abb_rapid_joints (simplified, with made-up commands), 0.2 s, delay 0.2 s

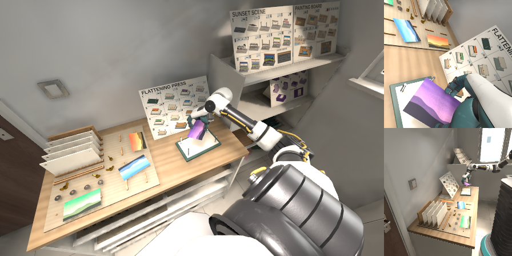R joints 5 56 104 67 -70 -18, 442 -428 149, -5 -3 -100, 87 48 -6, 61, tips 15 9 124, 23 84 125, 6 86 126, -10 42 58, -22 41 52. Torso joints 424. Base. Head -40 46. Camera 54 -58 707, 53 -44 -72, -64 -77 0
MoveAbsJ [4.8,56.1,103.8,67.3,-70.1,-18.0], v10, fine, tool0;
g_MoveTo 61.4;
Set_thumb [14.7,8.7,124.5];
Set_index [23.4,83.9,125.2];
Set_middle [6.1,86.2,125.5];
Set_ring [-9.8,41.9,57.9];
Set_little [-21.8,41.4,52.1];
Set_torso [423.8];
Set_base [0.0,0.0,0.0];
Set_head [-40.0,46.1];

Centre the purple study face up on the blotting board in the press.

MoveAbsJ [-4.1,47.9,109.9,34.8,-65.5,22.7], v800, fine, tool0;
g_MoveTo 46.9;
Set_thumb [14.8,15.0,124.3];
Set_index [23.4,81.2,125.2];
Set_middle [5.9,82.0,125.2];
Set_ring [-9.8,42.0,57.8];
Set_little [-21.3,40.9,52.3];
Set_base [0.0,0.1,0.0];
